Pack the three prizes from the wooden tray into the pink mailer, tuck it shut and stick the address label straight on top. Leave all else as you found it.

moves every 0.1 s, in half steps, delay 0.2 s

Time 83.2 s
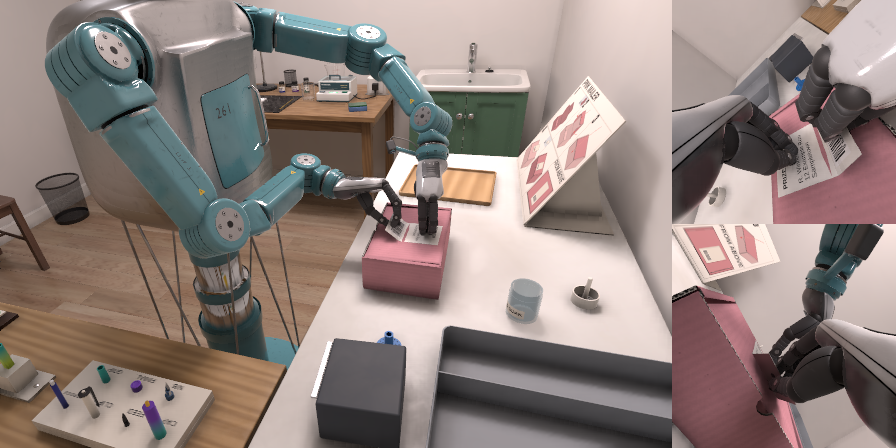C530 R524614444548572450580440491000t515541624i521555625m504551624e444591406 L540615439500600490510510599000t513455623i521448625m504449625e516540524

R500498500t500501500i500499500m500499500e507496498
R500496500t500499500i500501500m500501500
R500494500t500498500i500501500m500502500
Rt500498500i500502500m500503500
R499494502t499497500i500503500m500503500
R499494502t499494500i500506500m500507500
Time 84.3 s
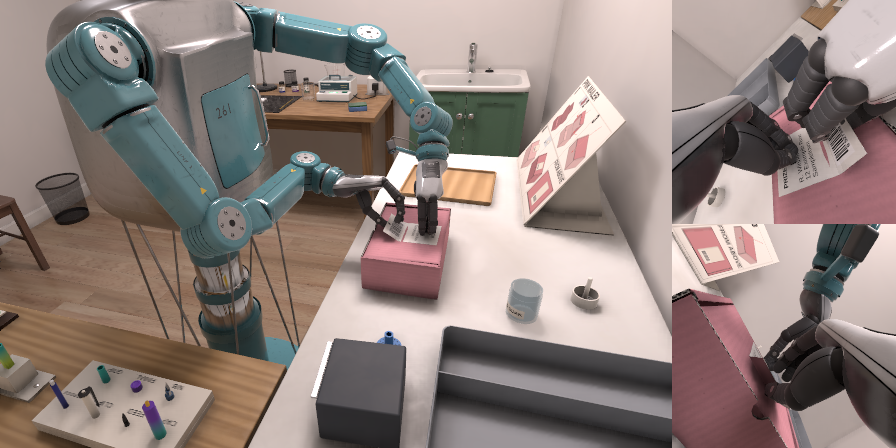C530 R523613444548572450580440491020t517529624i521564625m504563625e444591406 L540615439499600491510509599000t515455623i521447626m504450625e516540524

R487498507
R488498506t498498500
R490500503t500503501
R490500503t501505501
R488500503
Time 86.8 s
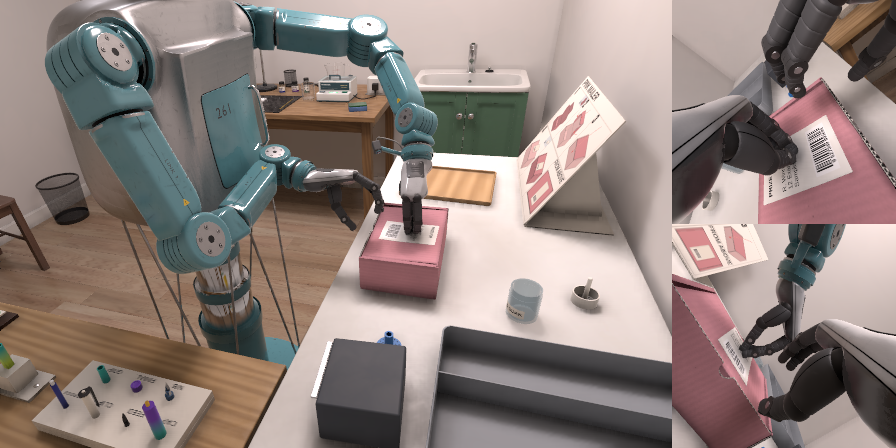C530 R507604434548572451580441492058t515511625i521583625m504583625e434593394 L530615440500600490509509599000t514454623i521447626m504450625e517534528

R484476398 L455504518
R486478399 L469484516
R485478406e465456416 L488462518
R489482427 L511448532
R493488451 L523450549
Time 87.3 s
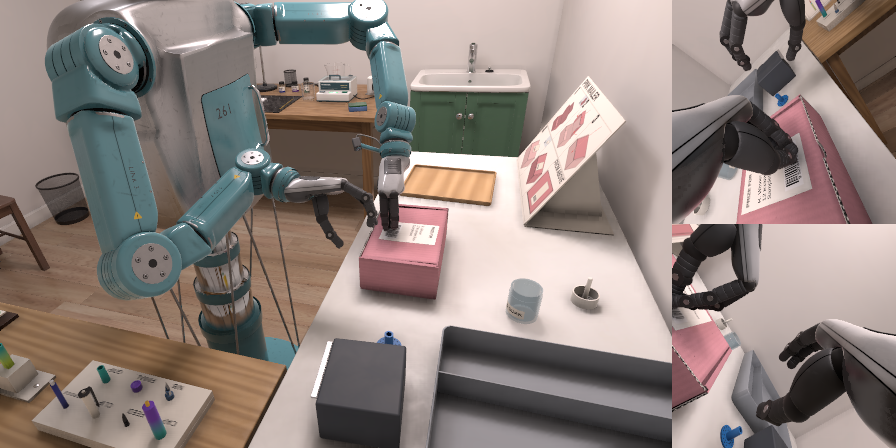C530 R503598410548572450580441492060t515509625i521584625m504584625e424587375 L522613444500600491509509599000t514455623i521447625m504450625e518526529

R496496476 L524460550
L519474541
L511486522
L504496508
Lt501499500i500503499m500501500
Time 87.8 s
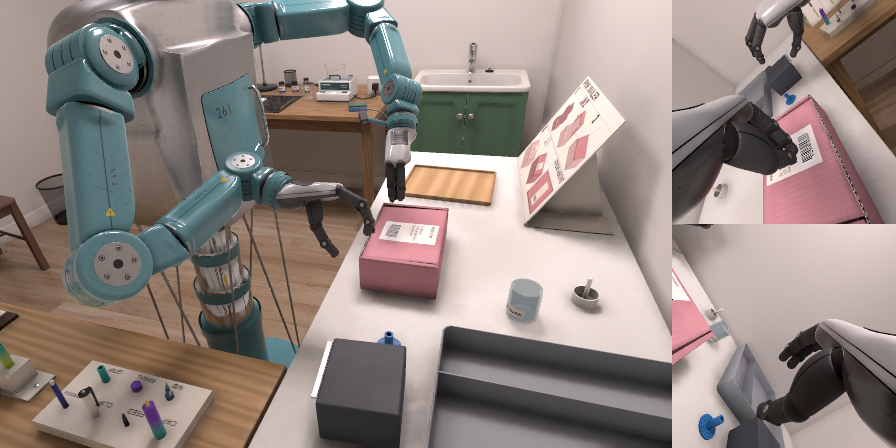C530 R501596401548572450580440492060t515509625i521584625m504584625e420581365 L527603455500600491509509599000t514455623i521447625m504450625e517520542

hold
hold
Lt501498499m500501499
hold
hold
Li500502499
hold
Lt500498499
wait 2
L508492522t500501500i499500500m500498500
L517480547t500512501i501490501m500488501
R499500502 L525470571t500524501i501479501m500475503
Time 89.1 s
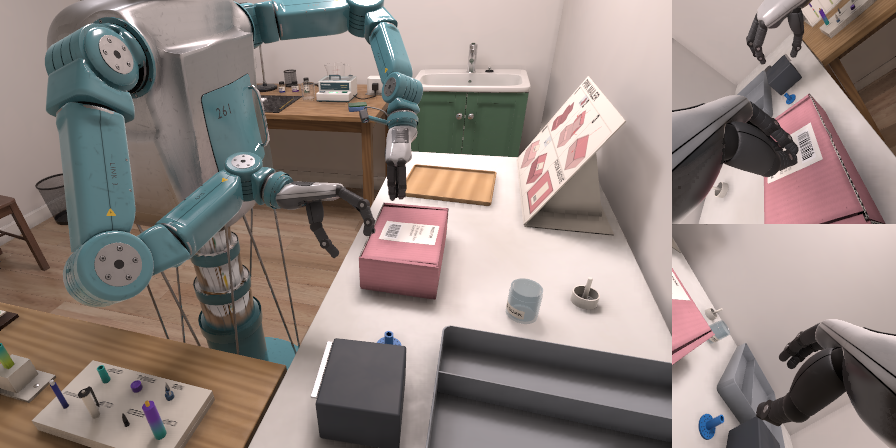C530 R501596402548572450580440491060t515509625i521584625m504584625e420581365 L527603455499600491509509599000t515456623i522447625m504450625e517521543

L530464588500498500500t500525500i500482500m501476500
L532462595i499485499m501486499
L532462592m500494498
L525470571t501502501i500497500
L518480548502500501500t501501501i500499500
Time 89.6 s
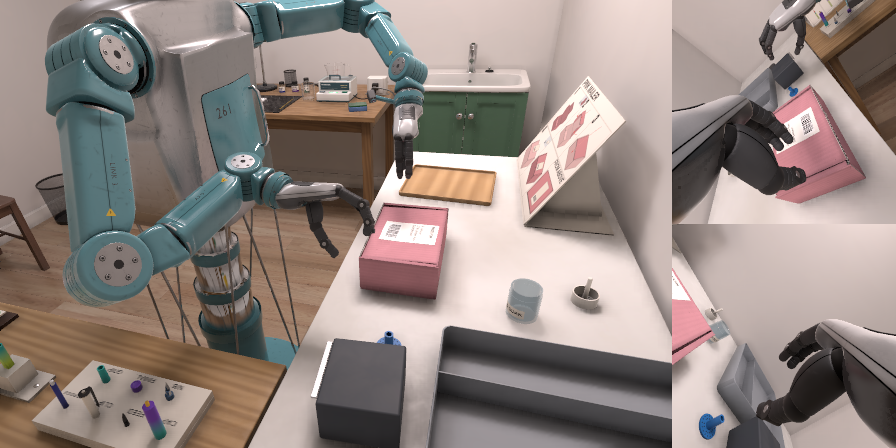C530 R501596402548572450580440492060t515509625i521584625m504584625e420581365 L534594476500600491508509599042t514482624i521425626m504425625e509520565

L510492523
hold
L500500500
hold
hold
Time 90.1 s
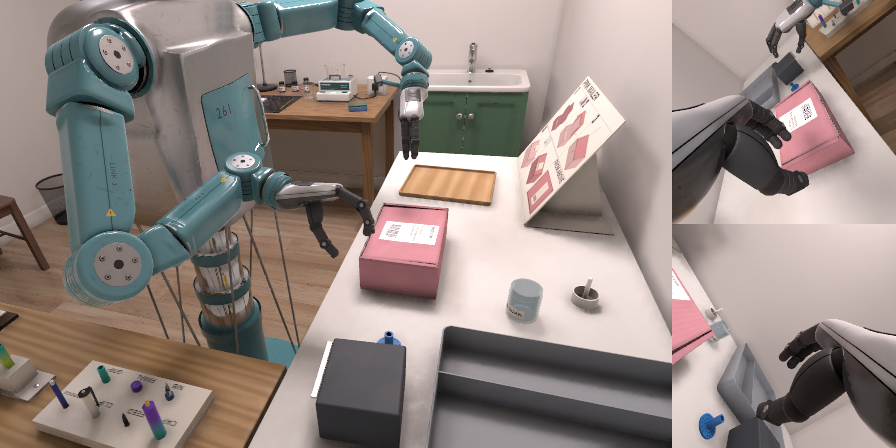C530 R501596402548572450580440491060t515509625i521584625m504584625e420581365 L537590485499600491508509599045t515484625i521423625m504423625e507519569

hold
hold
hold
hold
hold
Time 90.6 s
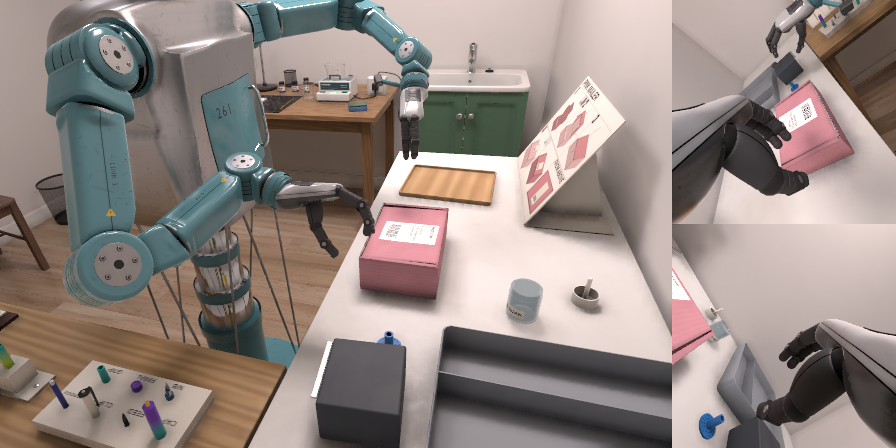C530 R501596402548572450580440491060t515509625i521584625m504584625e420581365 L537590485499600491508509599045t515484625i521423625m504423625e507519569

hold
hold
hold
hold
hold
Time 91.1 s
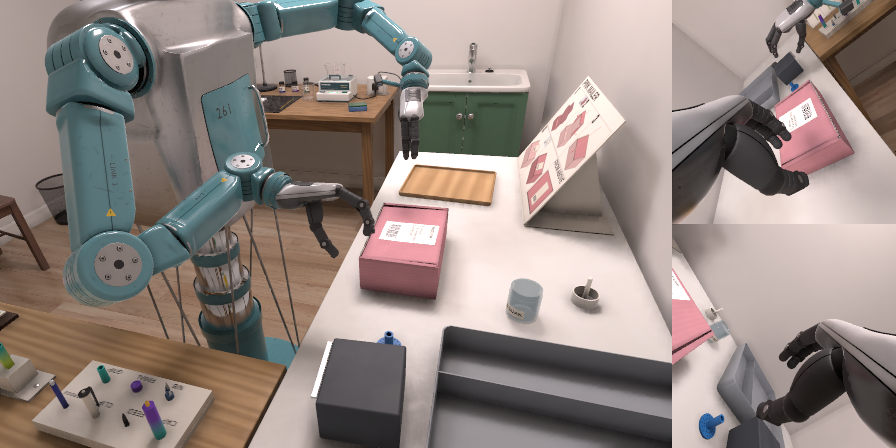C530 R501596402548572450580440491060t515509625i521584625m504584625e420581365 L537590485499600491508509599045t515484625i521423625m504423625e507519569

done
